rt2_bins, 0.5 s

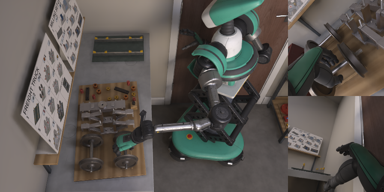R 363 -97 36, 70 69 -15, 29 -9 95, 96, tips 15 -12 123, 21 106 124, 4 106 125, -13 107 122, -28 104 102. L 164 744 70, 0 0 -100, -80 -60 0, 36, tips 14 -21 124, 21 -72 125, 4 -73 126, -12 -73 122, -28 -75 109. Base. Camera -288 1189 1299, 37 -48 -79, -80 -60 -1

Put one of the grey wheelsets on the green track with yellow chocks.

0 128 128 128 128 128 128 0 128 128 128 128 128 128 128 128 128 128 128 128 128 128 128 129 128 124 128 128 128 158 128 128 128 128 128 128 128 128 128 128 128 128 128 128 128 128 128 128
